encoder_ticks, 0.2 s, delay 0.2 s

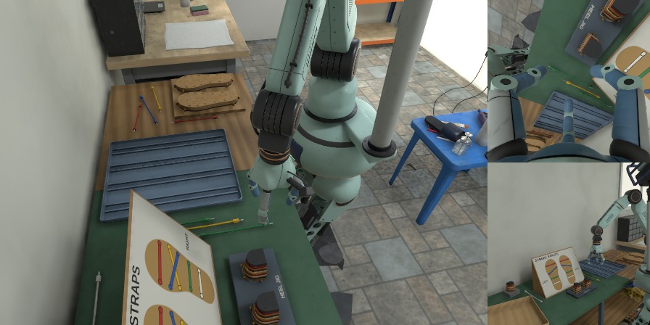R joints -50 21 114 -6 42 57, 281 340 202, 0 0 -100, 100 -5 0, 75, tips 0 -46 146, 40 23 146, -40 23 147. Torso joints 311. Base. Camera 460 800 797, -18 -70 -69, -97 24 0
1477,2287,3343,1985,2526,2696,75,0,-46,146,40,23,146,-40,23,147,311,0,0,2048

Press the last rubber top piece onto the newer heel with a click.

done
